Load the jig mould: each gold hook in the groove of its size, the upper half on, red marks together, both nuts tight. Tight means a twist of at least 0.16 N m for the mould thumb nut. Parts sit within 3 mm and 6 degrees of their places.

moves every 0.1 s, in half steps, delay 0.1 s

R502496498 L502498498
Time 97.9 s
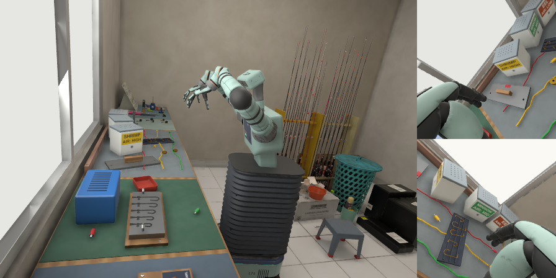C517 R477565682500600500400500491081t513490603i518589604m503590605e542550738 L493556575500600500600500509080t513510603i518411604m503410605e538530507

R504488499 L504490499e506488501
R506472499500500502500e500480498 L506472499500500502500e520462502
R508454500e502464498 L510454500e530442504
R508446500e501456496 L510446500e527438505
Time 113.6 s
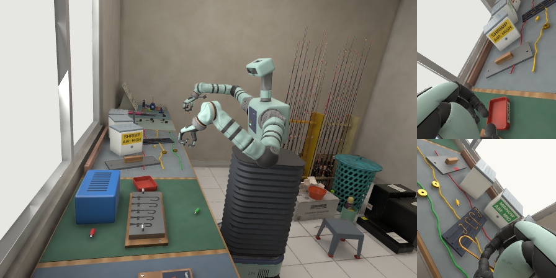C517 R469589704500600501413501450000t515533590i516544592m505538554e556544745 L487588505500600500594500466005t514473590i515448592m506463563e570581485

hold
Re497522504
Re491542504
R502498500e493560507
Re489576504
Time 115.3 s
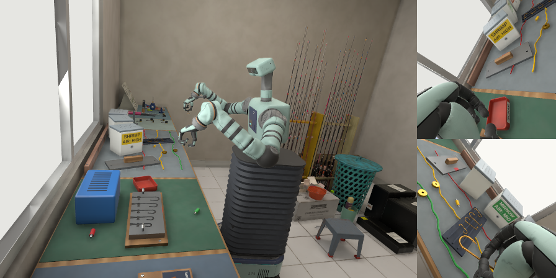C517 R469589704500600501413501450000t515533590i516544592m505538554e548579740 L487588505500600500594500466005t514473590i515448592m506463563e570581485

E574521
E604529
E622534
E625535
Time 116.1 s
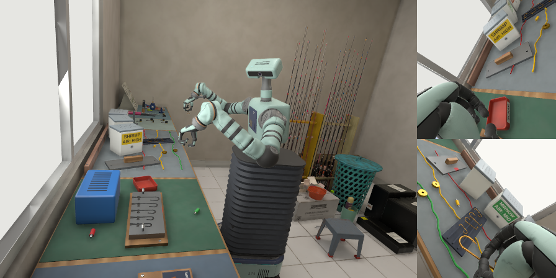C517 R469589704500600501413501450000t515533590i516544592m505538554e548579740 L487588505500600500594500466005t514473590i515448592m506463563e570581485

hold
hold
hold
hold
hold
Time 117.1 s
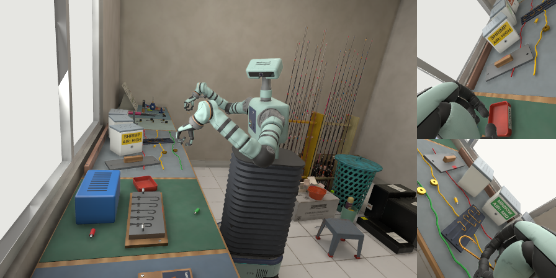C517 R471588711500600501411500454000t515533590i516544592m505538554e550579744 L478588511499600501592501461005t514473590i515448592m506463563e556581488

B534491441
B537490433
B539489429
Rt501503499 B540489429
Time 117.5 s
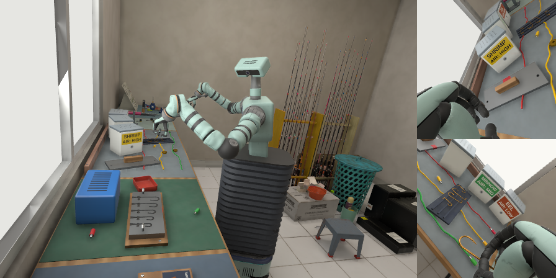C517 R474589737501600501404501472000t515533590i516544592m505538554e561579755 L444589539500600501583500445005t514473590i515448592m506463563e515581503

B538490431
B535490436
B531491444
B525494455
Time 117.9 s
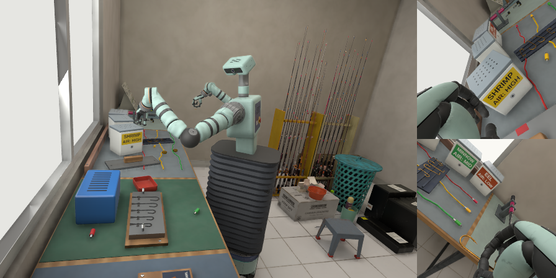C517 R485589764501600500400501492000t515533590i516544592m505538554e573579764 L415589577500600500570500429005t514473590i515448592m506463563e479581525

B518496468
B510498482
hold
hold
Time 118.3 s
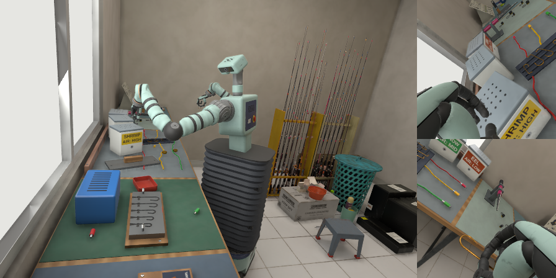C517 R491589775501600500400501501000t515533590i516544592m505538554e578579766 L406588594500600500564500423005t514473590i515448592m506463563e468581534

hold
hold
hold
hold
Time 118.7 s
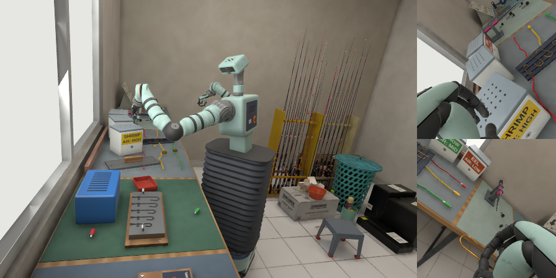C517 R491589774501600501400501500000t515533590i516544592m505538554e577579766 L407588593500600500564500423005t514473590i515448592m506463563e468581534

hold
hold
L515504515500504500500
L525512534500510500500
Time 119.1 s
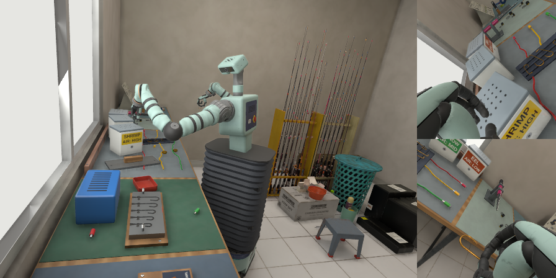C517 R491589774501600500400501500000t515533590i516544592m505538554e578579766 L407588594500600500564500423005t514473590i515448592m506463563e468581534

L533516552501524498500
L540522565502538496500e484526530
L545524568504548497500e482532538
L544524565502552496500e480528541
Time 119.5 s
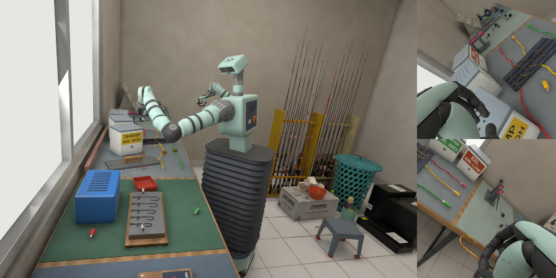C517 R491589774501600500400501500000t515533590i516544592m505538554e577579766 L414593606501600501545500411005t514473590i515448592m506463563e465586539

L541522566502552496500e474522547
L539524567503552495500e474520552
L538526569501552494500e473518558
L535526569500552496500e472516564
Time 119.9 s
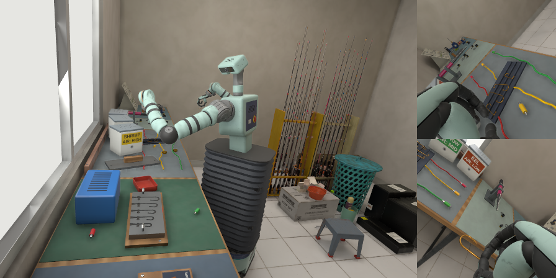C517 R491589774501600501400501500000t515533590i516544592m505538554e577579766 L423599621505600500507500400005t514473590i515448592m506463563e460591550

L532526570500552496500e472516571
L528526570500552496500
L524528573499552497500
L521528573499552497500
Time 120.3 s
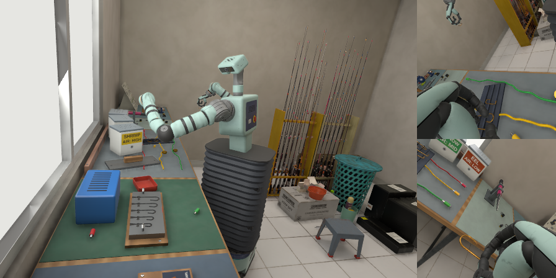C517 R491589774501600501400501500000t515533590i516544592m505538554e578579766 L430606637508600497466500406005t514473590i515448592m506463563e454593567

L515530572499552497500
L506532572499552497500
L499532572499552497500
L494532574498550499500
